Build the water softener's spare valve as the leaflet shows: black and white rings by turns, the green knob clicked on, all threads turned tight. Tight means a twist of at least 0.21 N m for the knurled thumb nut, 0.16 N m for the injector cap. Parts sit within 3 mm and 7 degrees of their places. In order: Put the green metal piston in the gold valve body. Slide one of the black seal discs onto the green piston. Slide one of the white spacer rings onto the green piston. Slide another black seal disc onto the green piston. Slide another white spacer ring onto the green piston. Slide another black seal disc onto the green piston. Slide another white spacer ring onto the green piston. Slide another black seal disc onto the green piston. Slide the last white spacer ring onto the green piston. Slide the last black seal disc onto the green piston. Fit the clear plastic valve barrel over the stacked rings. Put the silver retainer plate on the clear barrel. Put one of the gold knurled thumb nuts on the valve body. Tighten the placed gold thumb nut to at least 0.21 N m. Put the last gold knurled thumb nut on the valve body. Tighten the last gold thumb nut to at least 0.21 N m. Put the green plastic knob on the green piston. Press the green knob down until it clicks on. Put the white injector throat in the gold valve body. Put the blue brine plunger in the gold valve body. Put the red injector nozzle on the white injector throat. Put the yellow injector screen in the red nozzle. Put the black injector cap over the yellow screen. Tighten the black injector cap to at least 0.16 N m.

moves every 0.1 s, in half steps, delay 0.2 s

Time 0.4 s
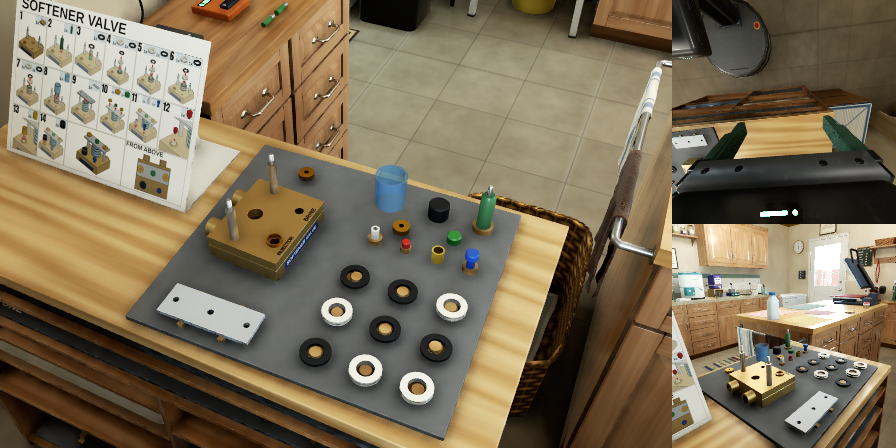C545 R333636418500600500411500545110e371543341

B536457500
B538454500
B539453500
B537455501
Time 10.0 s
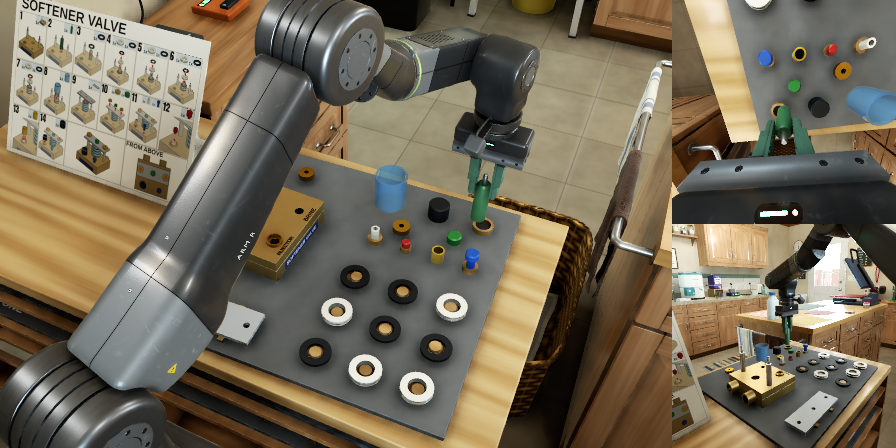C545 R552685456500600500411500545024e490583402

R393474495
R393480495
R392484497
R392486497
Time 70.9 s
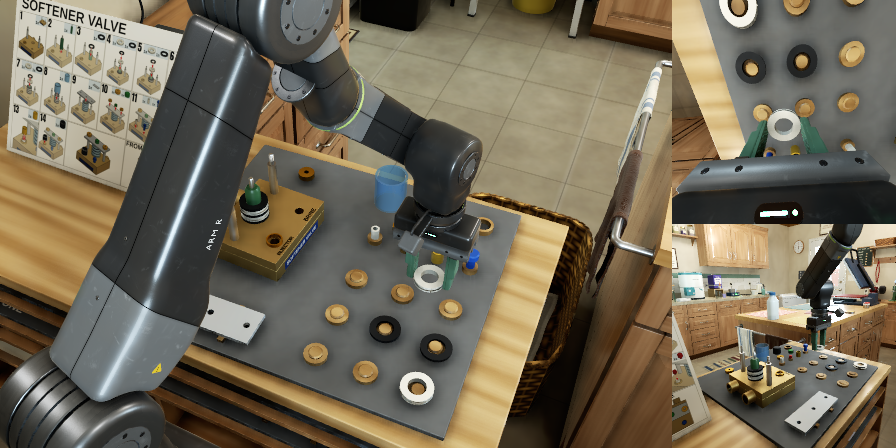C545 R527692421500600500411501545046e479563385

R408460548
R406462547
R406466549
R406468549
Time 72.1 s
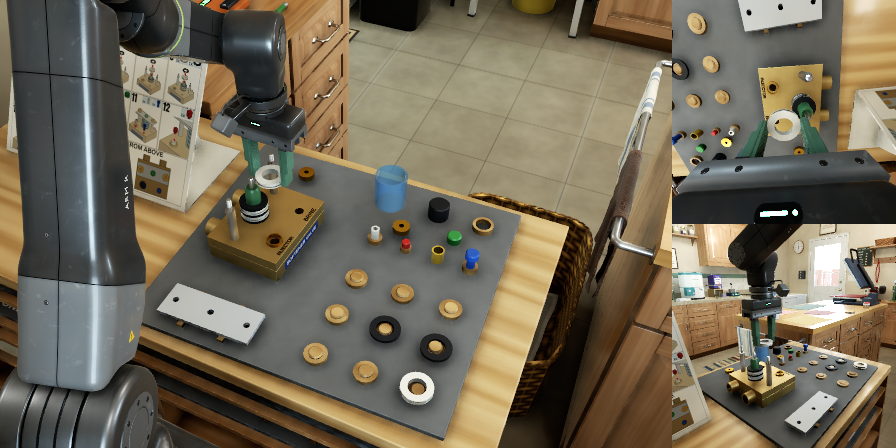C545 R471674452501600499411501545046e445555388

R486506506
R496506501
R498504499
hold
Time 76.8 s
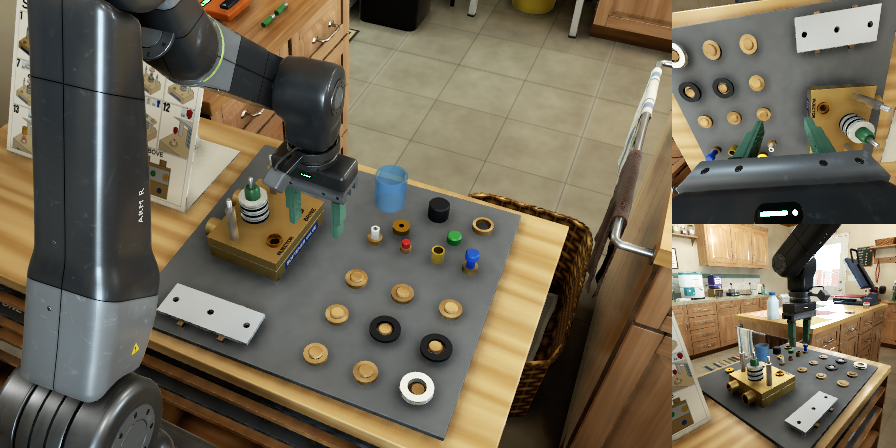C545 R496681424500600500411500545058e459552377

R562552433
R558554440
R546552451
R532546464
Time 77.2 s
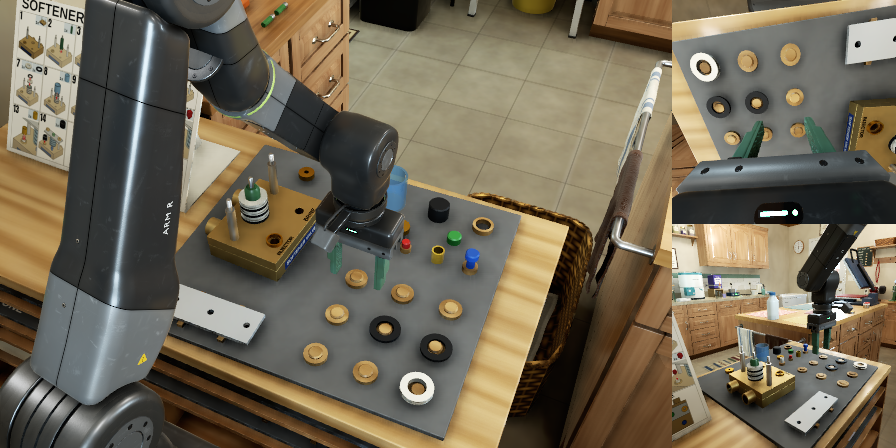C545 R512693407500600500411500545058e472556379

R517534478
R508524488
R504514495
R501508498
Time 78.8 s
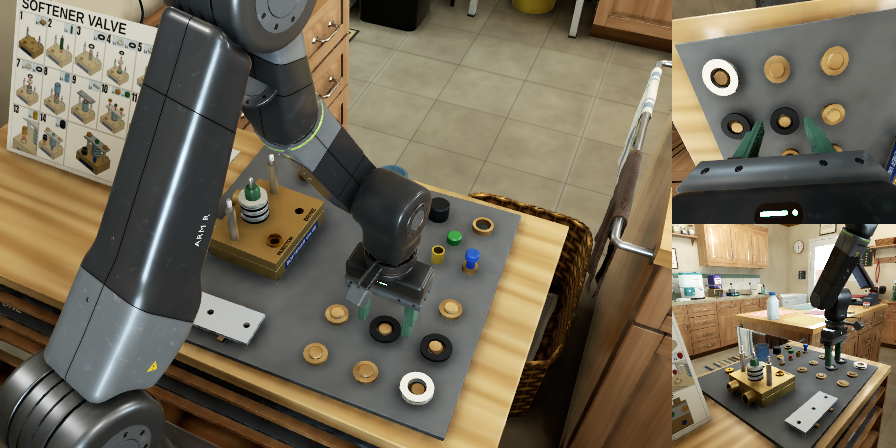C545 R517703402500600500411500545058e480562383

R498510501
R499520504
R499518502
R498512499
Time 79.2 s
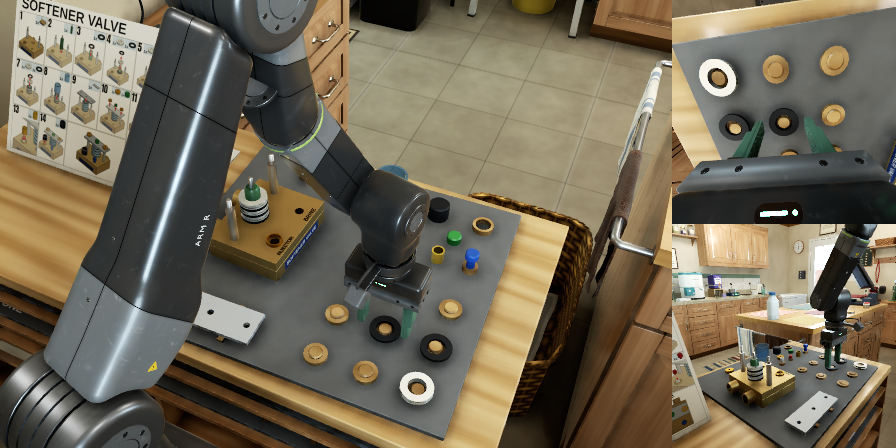C545 R517706402500600500411500545058e481563385

R498508499
R498504499
hold
R499500498
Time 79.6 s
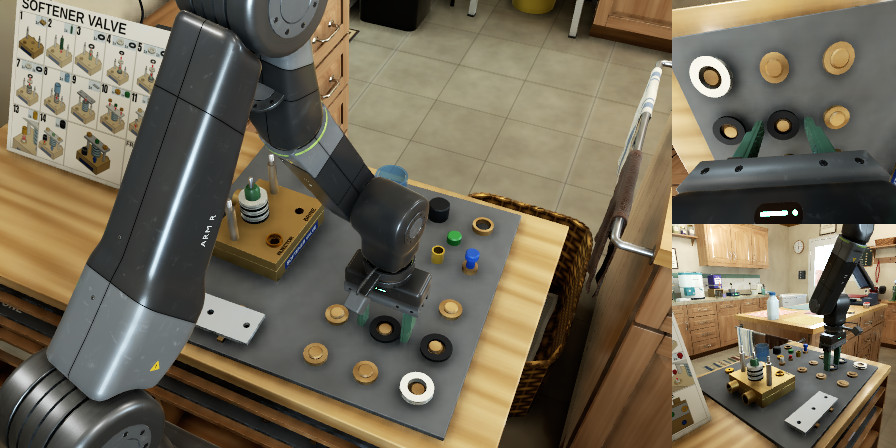C545 R517708403500600500411500545058e482565386

hold
hold
R498498499500500500483
hold
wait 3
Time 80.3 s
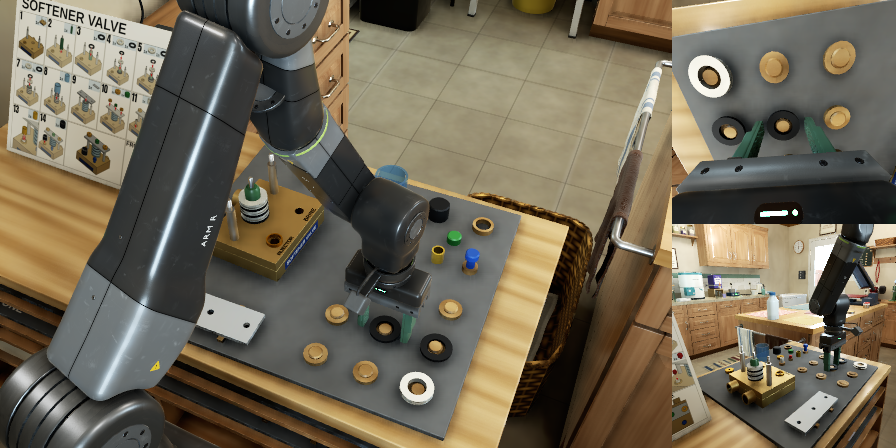C545 R517708403500600500411500545046e482565386

hold
R499494498500500500494
R495476503
R487456509
R469442528
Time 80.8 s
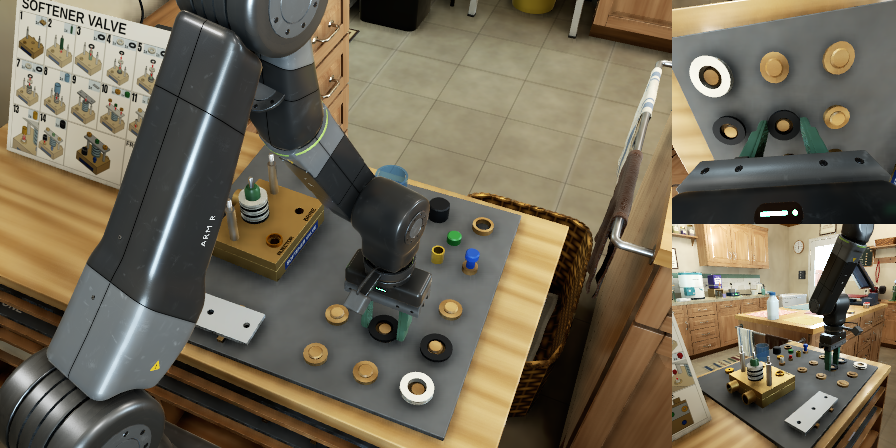C545 R516704403500600500411500545046e481564385

R450436548
R438438561
R432444565502500501500
R429450569
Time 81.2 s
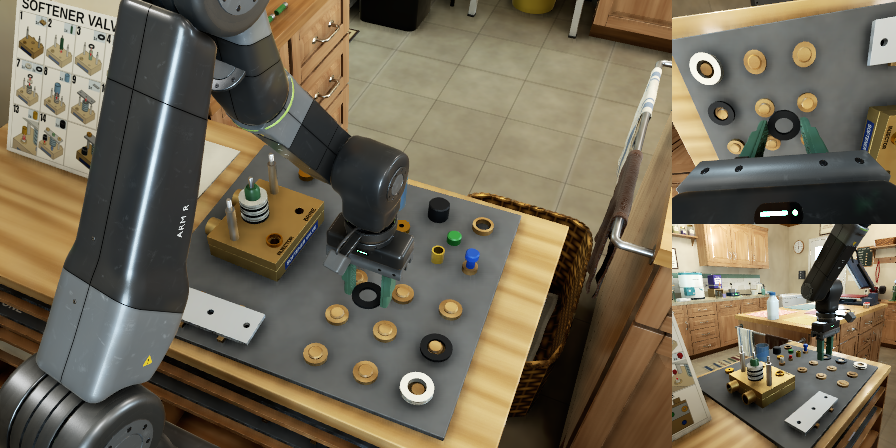C545 R507693412500600499411501545046e468556381

R429456569
R429460569
R429460570
R426464572
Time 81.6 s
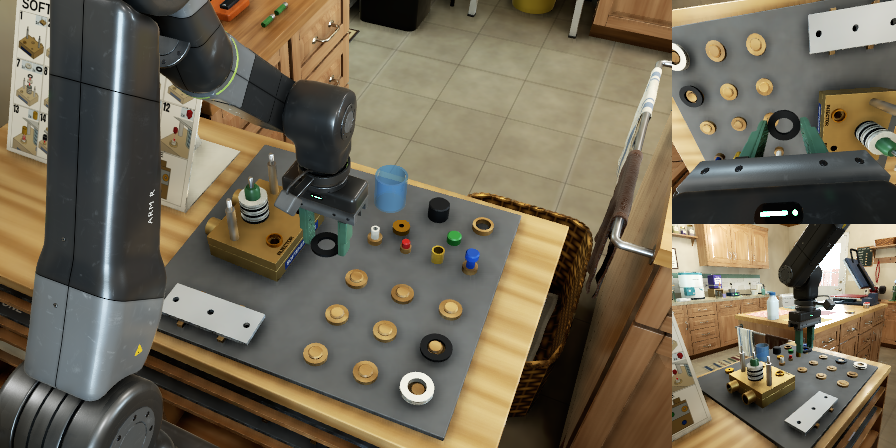C545 R492683428500600500411500545046e456553381

R426470572
R427476570
R432480565
R444488554
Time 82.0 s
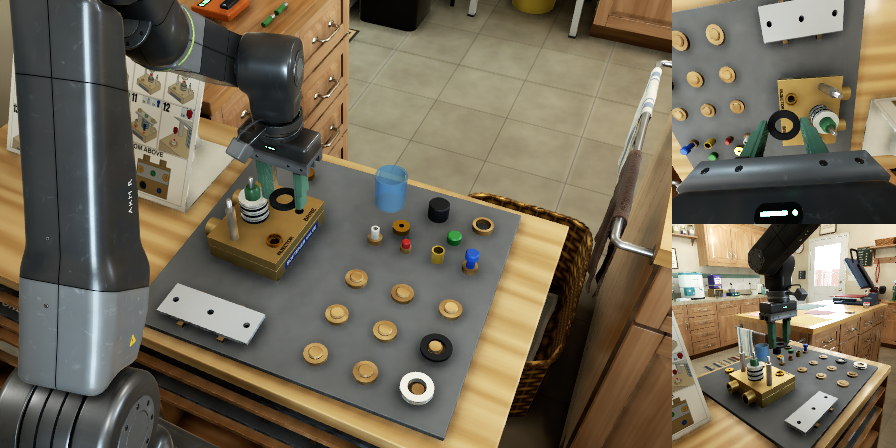C545 R474675446500600500411500545046e448553384

R459496540
R474504524
R486506512
R494506507
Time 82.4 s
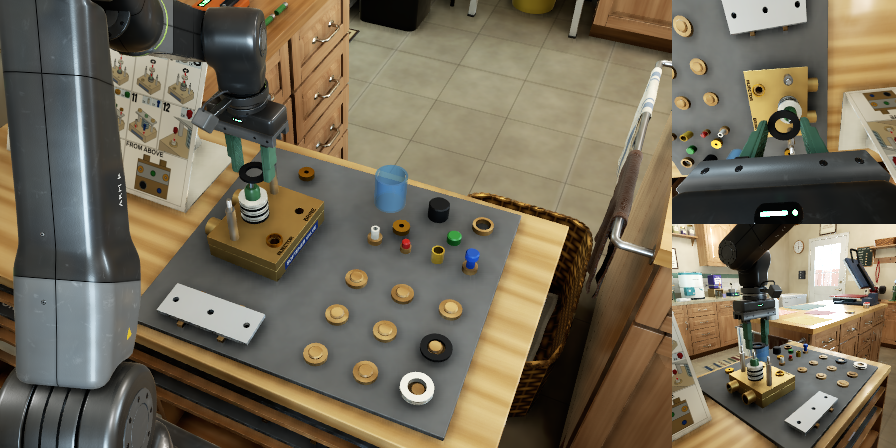C545 R466675454500600500411500545046e443555388

R498506501
hold
hold
hold
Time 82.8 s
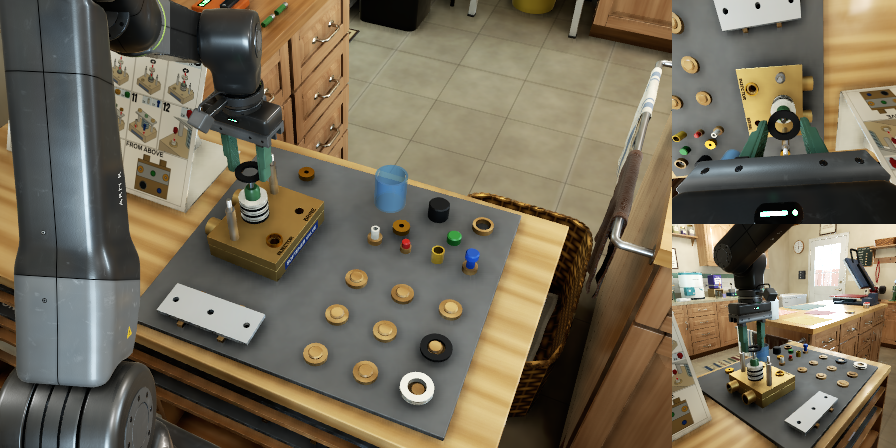C545 R465676456500600500411500545046e443556390

hold
hold
R501498496
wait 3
R501518498
R499536498
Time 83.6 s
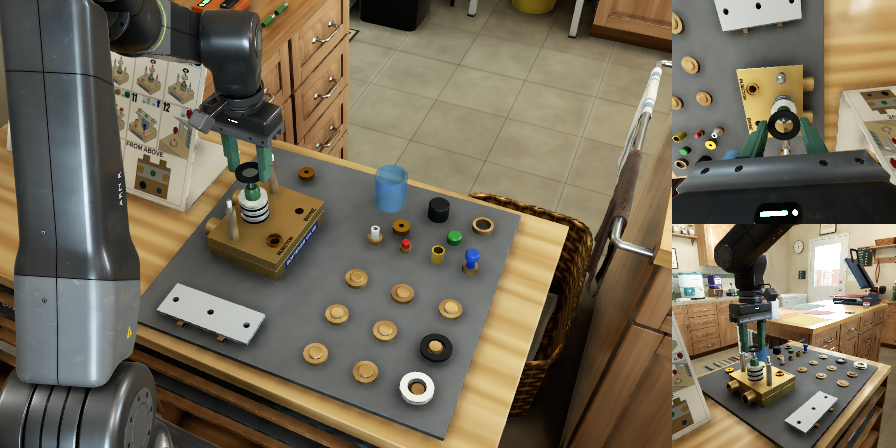C545 R465676455500600500411500545046e443556390

R499540498
R501534496
R501526496
R501518498
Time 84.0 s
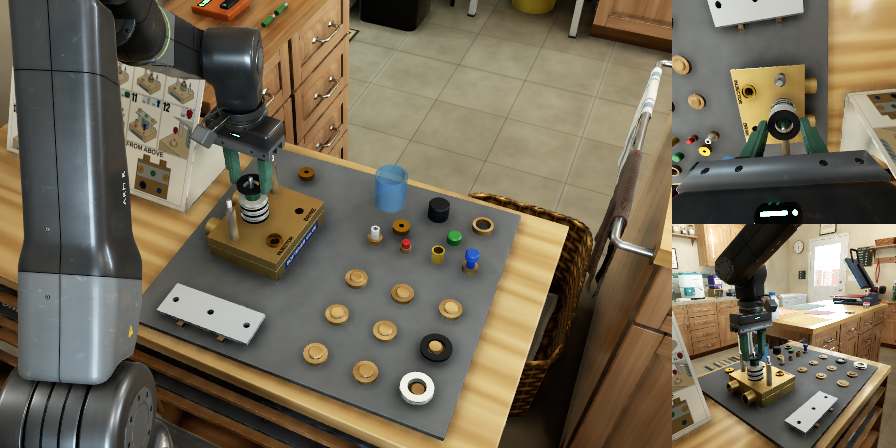C545 R465685455500600500411500545046e444559394

R499512498
R499506498
R501500498
hold
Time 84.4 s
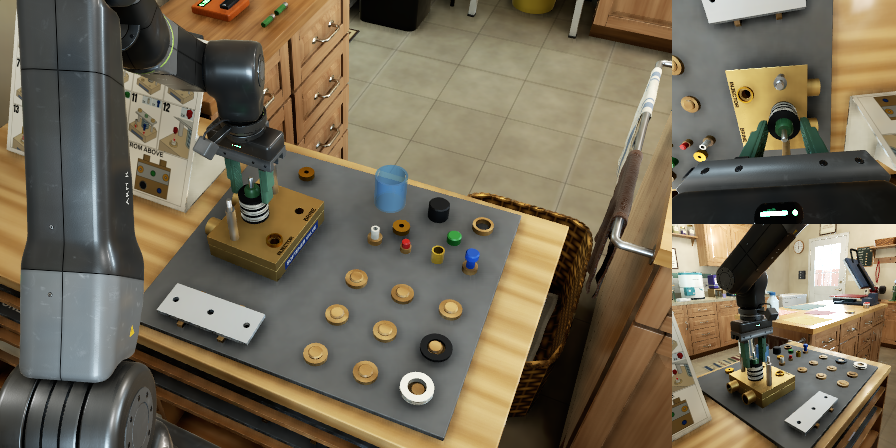C545 R465688455500600500411500545046e444561396

hold
hold
R501498498500500500512
hold
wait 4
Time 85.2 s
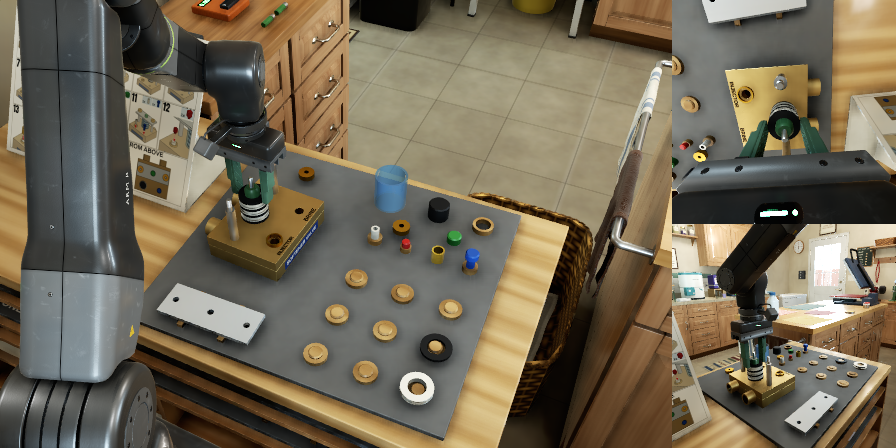C545 R466688455500600500411500545058e444561396

R501488496
R502468494
R512448481
R529434461
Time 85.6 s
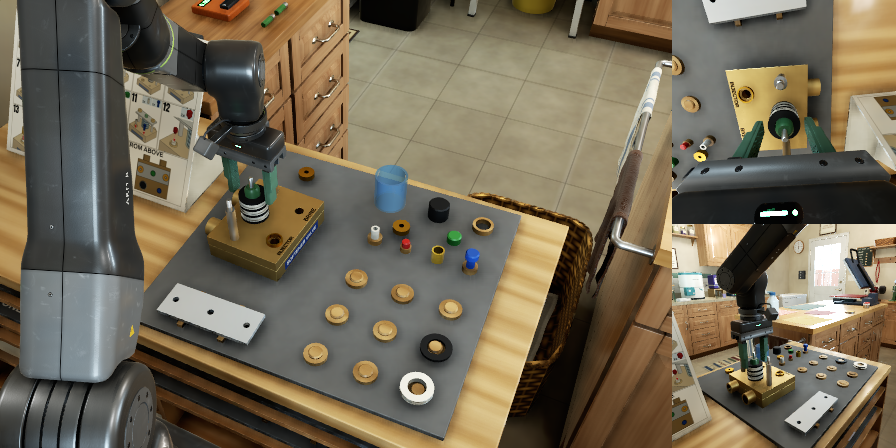C545 R466686455500600500411500545058e444559394

R544438442
R557458427
R563480421
R567494418
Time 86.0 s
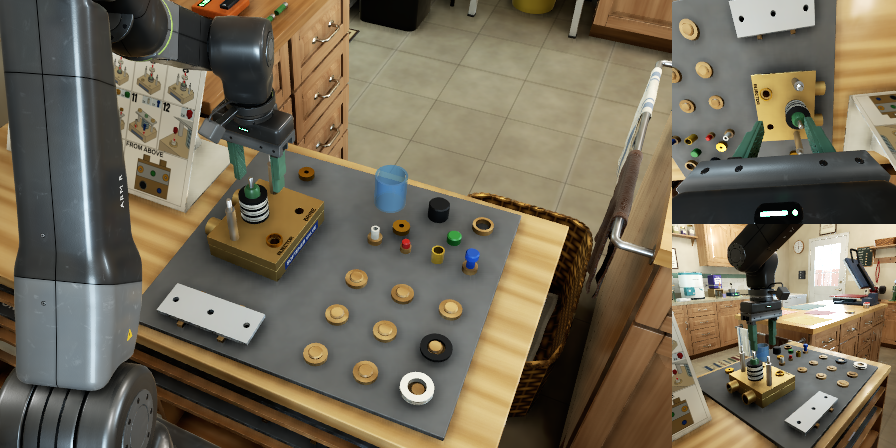C545 R473673446500600500411500545058e447551381

R565502417
R565510417
R565516417
R564522419
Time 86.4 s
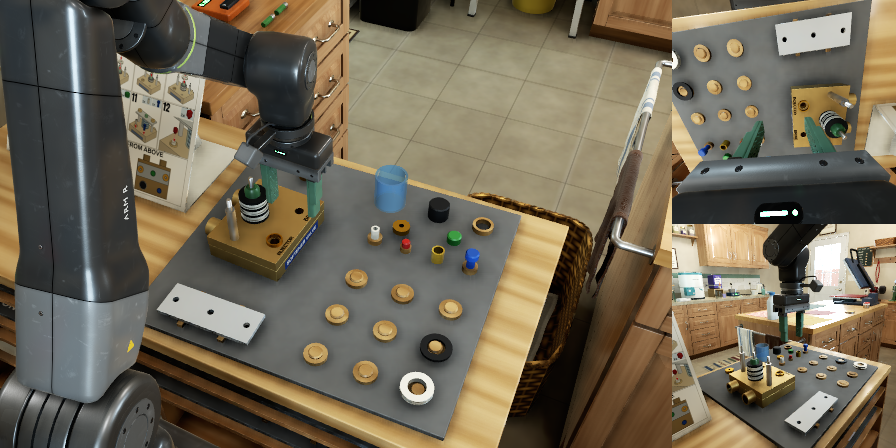C545 R487673428499600500411499545058e452548372

R563526421
R562530420
R562534420
R561536422
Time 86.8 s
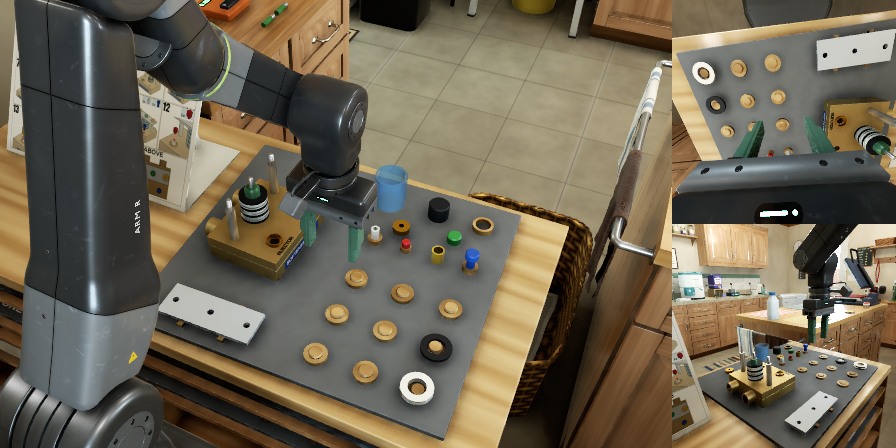C545 R503679407499600500411499545058e460548368

R560540424
R558544426
R555548429
R551548436
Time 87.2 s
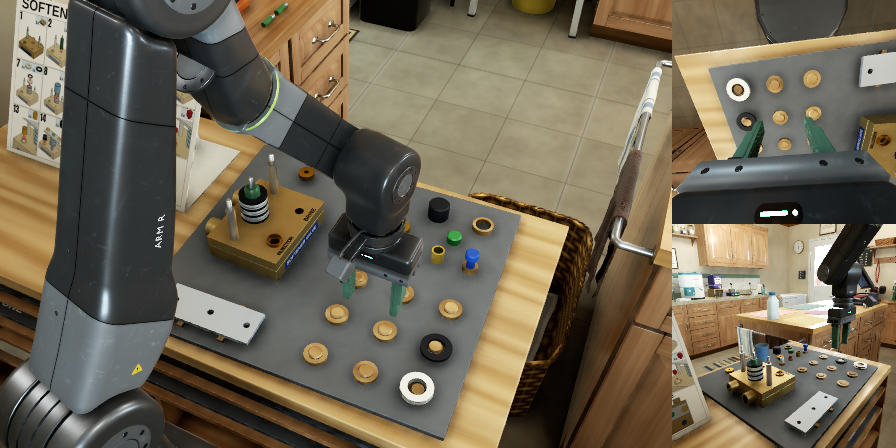C545 R516688390499600500411499545058e472551367

R541546448
R528540462
R517530478
R508522488
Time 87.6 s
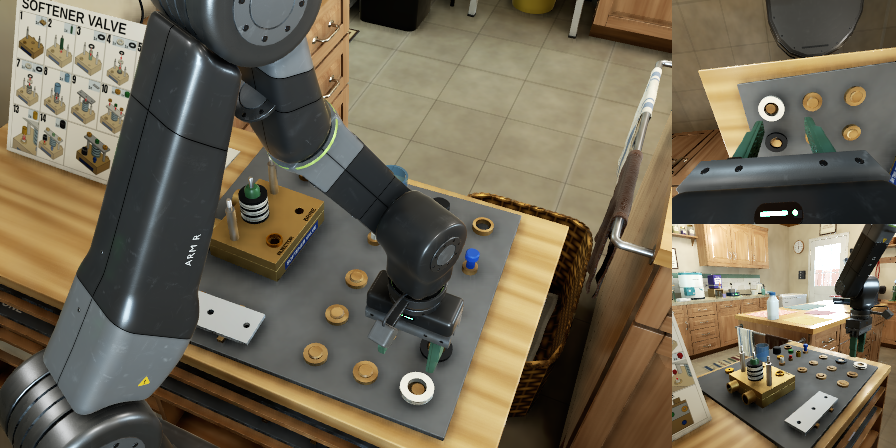C545 R525697379499600500411499545058e485557368

R502514492
R501508498
hold
R498500499
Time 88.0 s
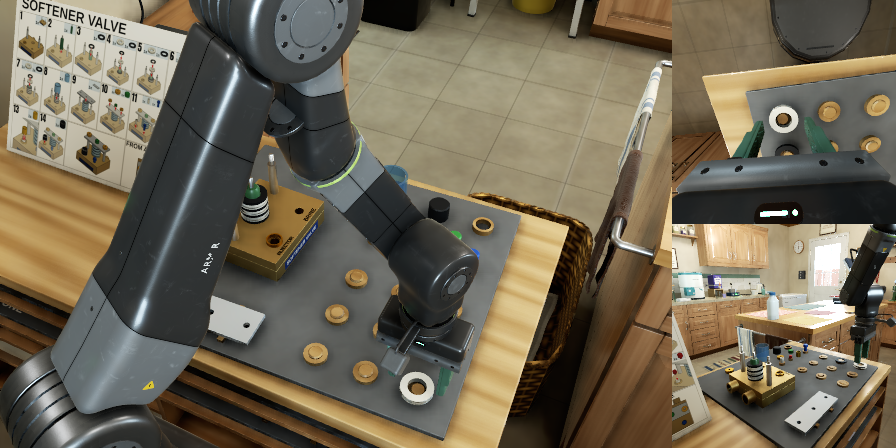C545 R527702377500600500411500545058e489559369

hold
R498500499
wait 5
R496498501
hold
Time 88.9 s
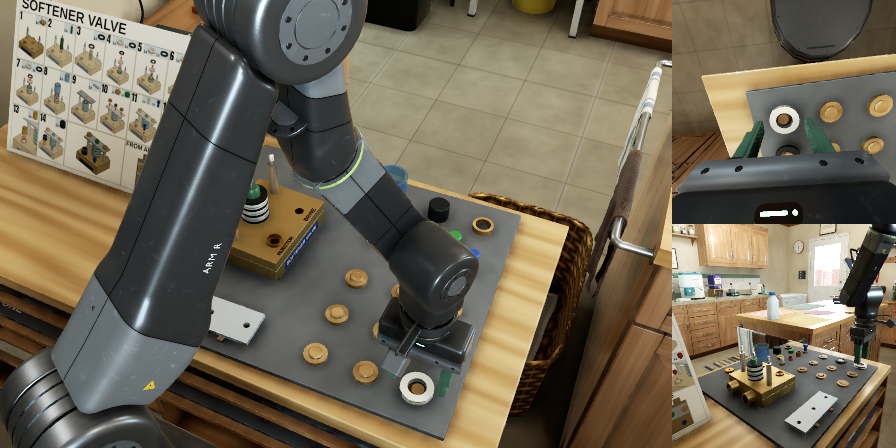C545 R527702377500600500411500545058e489560369

hold
hold
R498512499
R498524501
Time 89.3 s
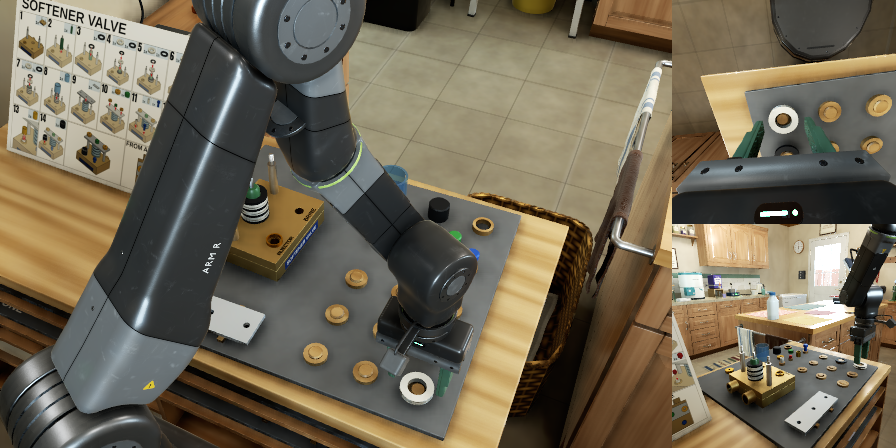C545 R527703377500600500411500545058e489559369

R498522501
R498514499
R496510499
R498506499
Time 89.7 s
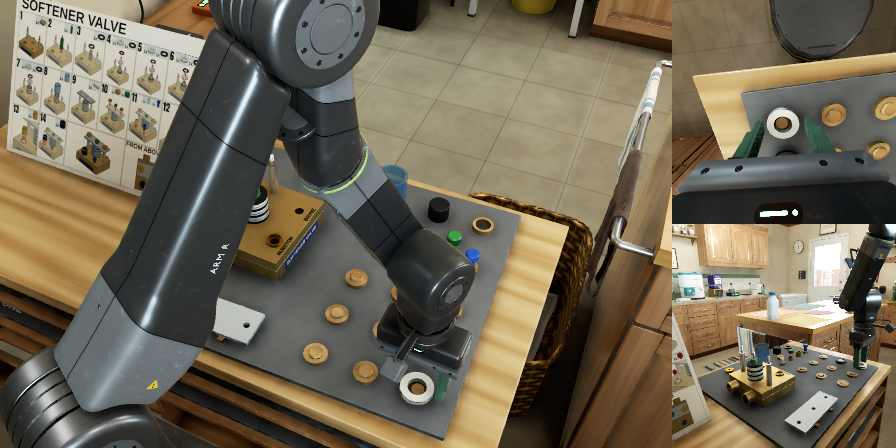C545 R526707377500600500411500545058e492562372

hold
hold
hold
R498498499500500500483
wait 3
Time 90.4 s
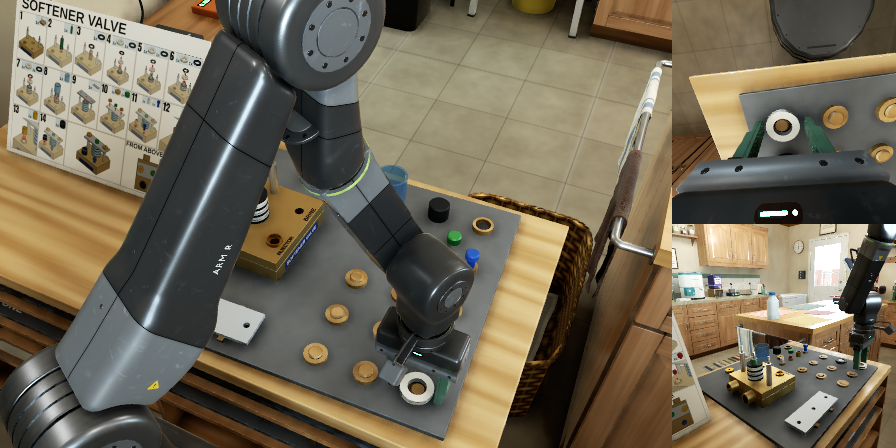C545 R526708377500600500411500545058e492563372

hold
hold
R493488502
R489468507500500500494
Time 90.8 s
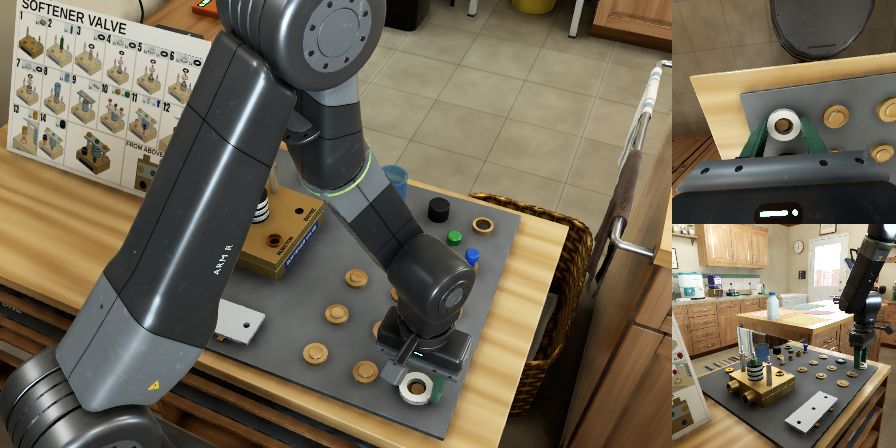C545 R527708377500600500411500545046e492563372

R476452524
R459444546
R446444563
R439450571
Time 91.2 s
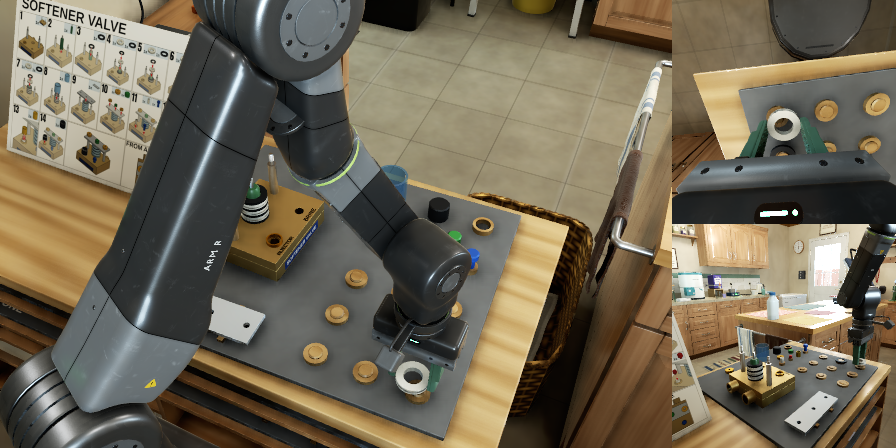C545 R523700381500600500411500545046e483557371

R435456577
R435460578
R435464578
R437466579
